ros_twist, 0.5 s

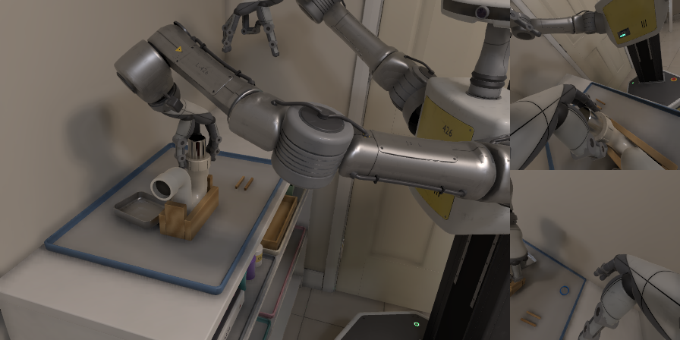R 538 -201 333, 0 0 -100, 91 -42 0, 104, tips 9 -10 133, 26 112 135, 7 113 135, -11 43 72. L 658 4 141, 0 0 -100, 73 69 0, 54, tips 13 -14 134, 26 -85 136, 7 -85 136, -11 -44 71. Camera 604 824 539, -8 -88 -46, -100 7 4

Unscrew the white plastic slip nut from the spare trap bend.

right_twist: {linear: {x: 0.000, y: 0.001, z: 0.000}, angular: {x: 0.00, y: 0.00, z: 0.00}}
right_gripper: {position: 0.104}
right_thumb: {thumb_x: 0.000, thumb_y: 0.000, thumb_z: 0.000}
right_index: {index_x: 0.000, index_y: 0.000, index_z: 0.000}
right_middle: {middle_x: 0.000, middle_y: 0.000, middle_z: 0.000}
right_ring: {ring_x: 0.000, ring_y: 0.000, ring_z: 0.000}
left_twist: {linear: {x: 0.001, y: 0.000, z: 0.001}, angular: {x: 0.00, y: -0.01, z: 1.37}}
left_gripper: {position: 0.035}
left_thumb: {thumb_x: 0.006, thumb_y: -0.056, thumb_z: -0.015}
left_index: {index_x: -0.003, index_y: 0.031, index_z: -0.006}
left_middle: {middle_x: -0.002, middle_y: 0.029, middle_z: -0.009}
left_ring: {ring_x: 0.000, ring_y: 0.000, ring_z: -0.012}
